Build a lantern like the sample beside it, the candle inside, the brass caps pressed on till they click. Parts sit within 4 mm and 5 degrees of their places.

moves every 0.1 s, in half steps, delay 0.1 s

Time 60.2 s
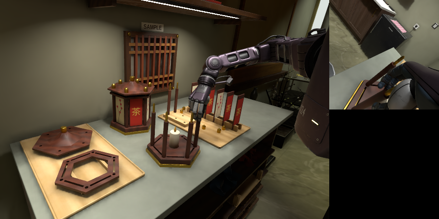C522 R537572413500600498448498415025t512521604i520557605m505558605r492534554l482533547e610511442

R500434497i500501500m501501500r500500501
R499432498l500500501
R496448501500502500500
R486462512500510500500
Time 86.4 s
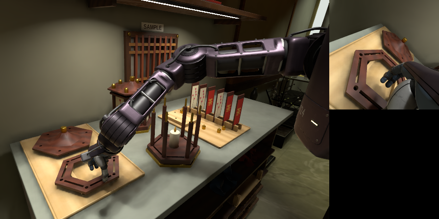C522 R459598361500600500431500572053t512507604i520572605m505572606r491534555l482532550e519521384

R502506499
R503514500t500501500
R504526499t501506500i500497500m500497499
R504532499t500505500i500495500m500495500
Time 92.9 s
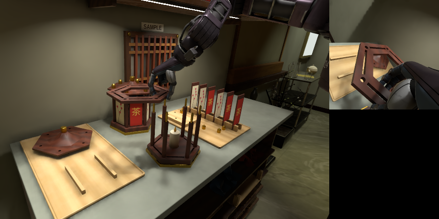C522 R502546388499600499407500537031t514518604i520561606m505560606r492536547l482535543e554473428

B495485489
Rt500516496i499491498 B489472480
B484462472
B483459470
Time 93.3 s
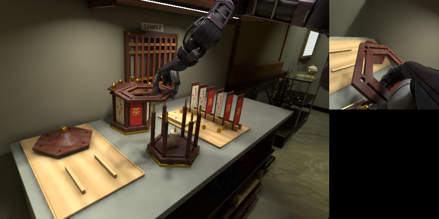C522 R507547396501600501409501541031t514518604i521561606m505561606r492536547l482535543e564473436

B486464475
B491478486
hold
hold
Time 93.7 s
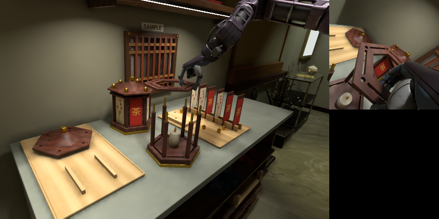C522 R525546415499600499411500546031t513518604i521561606m505561606r492536547l482535543e582473451

hold
hold
hold
hold
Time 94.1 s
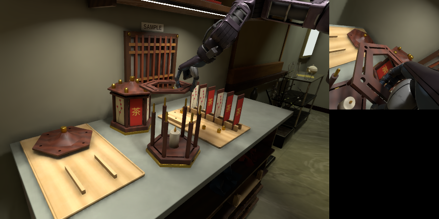C522 R522546413500600500411500546031t513518604i521561606m505561606r492536547l482535543e582473451

hold
hold
hold
hold
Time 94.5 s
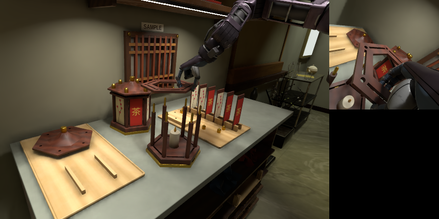C522 R522546413500600500411500546031t513518604i521561606m505561606r492536547l482535543e582473451

R509504492
R518510483
R527522471
R535530461
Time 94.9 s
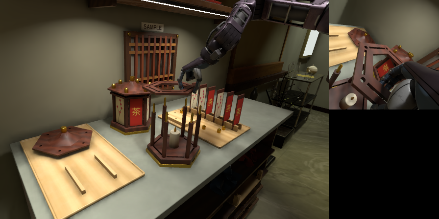C522 R525548411500600500411500546031t513518604i521561606m505561606r492536547l482535543e581474451

R533536460t500516496m500491496e481522483
R526538469e480514480
R516532482e483506479
R506524492e488502486
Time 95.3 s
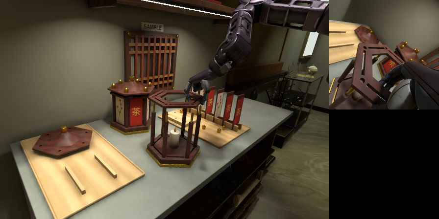C522 R531556405500600500411500546031t513518604i521560605m505560605r492536547l482535543e578478447

R502512497
hold
hold
hold
hold
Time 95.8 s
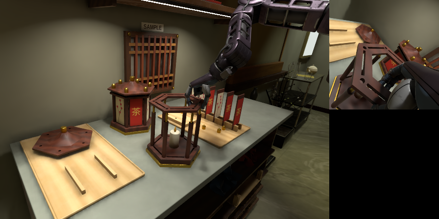C522 R531558404500600500411500546031t513518604i521560605m505561605r492536547l482535543e576478446

hold
R500500497500502503500
R501504498498502509500
R502508497498502509500
R502506497501502506500
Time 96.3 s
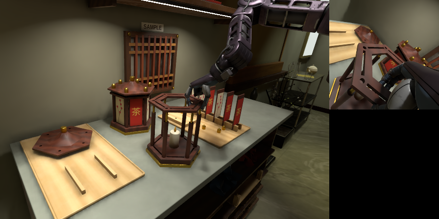C522 R531559404496600499412497547031t512518604i521560605m505561605r492536547l482535543e577479446

R502506497
R500508497
R500510497
R500510497
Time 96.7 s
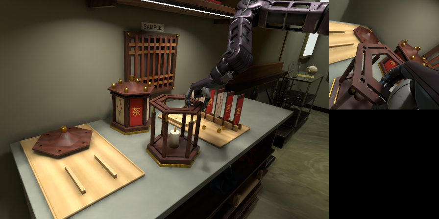C522 R531561404495600499412496548031t512518604i521560605m505561605r492536547l482535543e576481446

R502510497
R502510497
R500510497
R500508497
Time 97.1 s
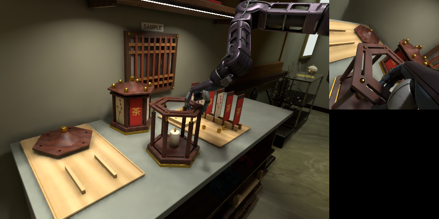C522 R531563404495600499412496548031t512518604i521560605m505560605r492536547l482535543e576484446

R501510496
R502510497
R501510498
R501510498e496504495
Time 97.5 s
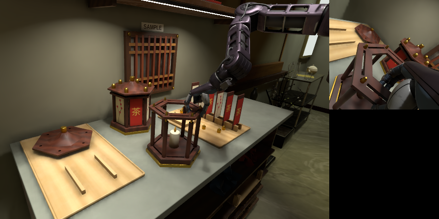C522 R531566404495600499412496548031t512518604i521560605m505560605r492536547l482535543e576486446

R500510497
R500508497
R500508497
R501510498t502516496m499491497
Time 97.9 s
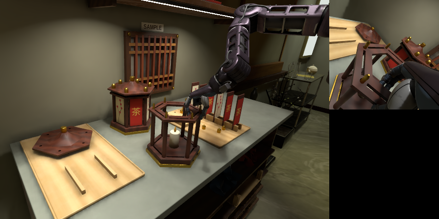C522 R531568404495600499412496548031t512518604i521560605m505560605r492536547l482535543e575487445

R502508497
hold
R501498498
R500498497
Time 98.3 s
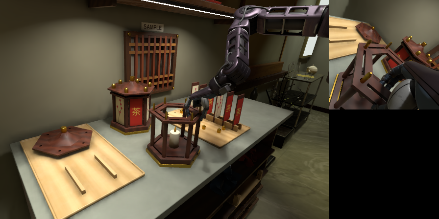C522 R531569404495600499412496548031t513518604i521560605m505560605r492536547l482535543e575488445

hold
hold
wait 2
R501500498500500500500t501513497i499493498m500493498
Rt500505499i500497499m500497499
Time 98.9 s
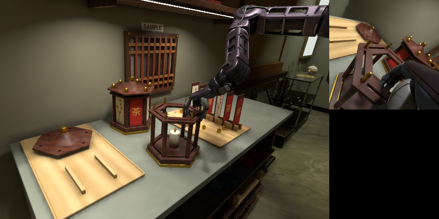C522 R531569404495600499412496548031t513517604i521560605m505560605r492536547l482535543e575488445

Rt500499500i500501500m500501500
Rt500497500i500503500m500503500
Rt500496500i500505500m500505500
Rt500494500i500507500m500506500r500499501l501498502
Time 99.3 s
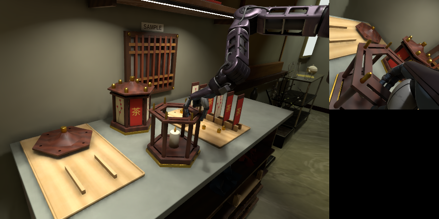C522 R531569404495600499412496548035t513515604i521562605m505563605r492536547l482535543e575488445

Rt500496500i500505500r500498505l500499504
Rt500498500r500499504
R501498496r500498504l500500502
R501486496i499500500r500499504l500500503
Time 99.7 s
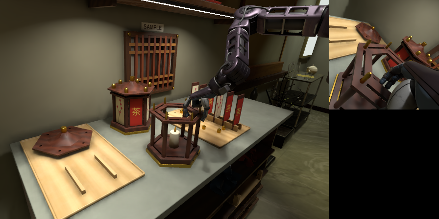C522 R531569404495600499412496548045t512511604i521568605m505568605r492535551l482534546e575488445

R500470497r500499504
R501456498
R503446500t500505500i500495500m500495500l501499502
R506450512500502500500t500503500i500496500m500496500e516456515
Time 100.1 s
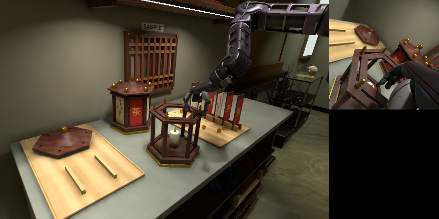C522 R531562404495600499412496548045t512511604i520568605m505568605r492533555l482533549e576484446

R510460530t500507500l501500500
R516468558500504497500t500504500i500495500m500495500l500501500
R523474583500508497500t500504500
R521480599500510500500t500503500i500495500m500495500l500500501e570476556
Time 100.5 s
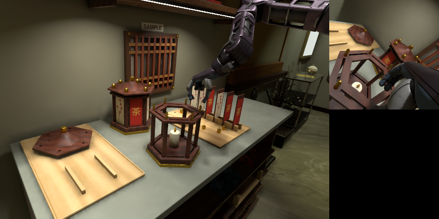C522 R534554414496600499413497550033t513517604i520562605m505562605r492533555l482533550e582477452

R517490603500508500500t500503500i500496500m500496500e578492556
R514496604501508498500t500504500i500497500e584514559
R514500604501508498500t500501500i500499500e584532554
R514502604501508498500t500508498i500496499m500496498r500501499l500500499e582534544
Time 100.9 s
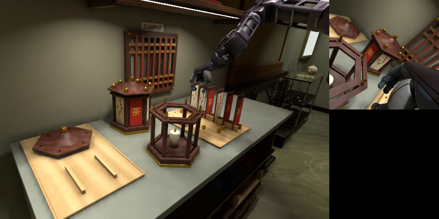C522 R537552436496600499417497555025t513520604i520557605m505557605r492533555l482533550e599476464

R514504604501508498500t500501500i500499500m500499500r500501500e575532534
R513504605501510498500t500507499i500496499m500497499r500500499
R513502605501510498500t500498501i500501501m501502501r500500501l500500501
R513504602501508498500l500500501
